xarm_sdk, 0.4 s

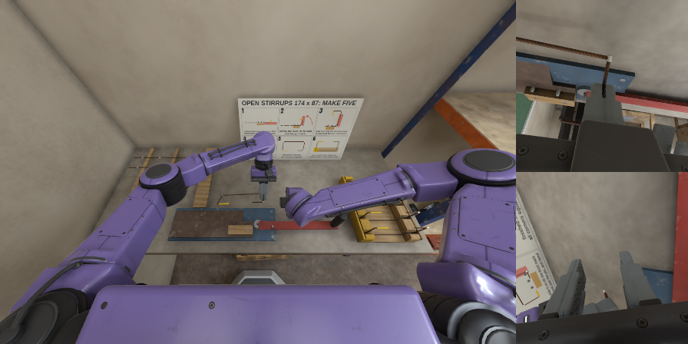R 411 -119 94, 54 -1 -84, -84 0 -54, 42. L 440 -22 65, -54 0 -84, 0 -100 0, 3. Base. Head 0 55. Camera 123 -1 683, 57 0 -82, 0 -100 0
right.set_servo_cartesian([411.2, -119.5, 94.1, -147.4, -0.7, -90.5])
right.set_gripper_position(376)
left.set_servo_cartesian([439.7, -21.5, 64.5, -180.0, 32.6, -0.3])
left.set_gripper_position(23)
base.move(0.0, 0.0, 0.0)
head.move(-0.1, 55.0)

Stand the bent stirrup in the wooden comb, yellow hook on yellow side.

right.set_servo_cartesian([422.8, -45.0, 96.6, -134.1, 0.1, -90.5])
left.set_servo_cartesian([455.5, -22.0, 69.9, -180.0, 36.2, -0.3])
left.set_gripper_position(0)
base.move(-0.1, 0.0, 0.0)
head.move(-0.1, 54.9)
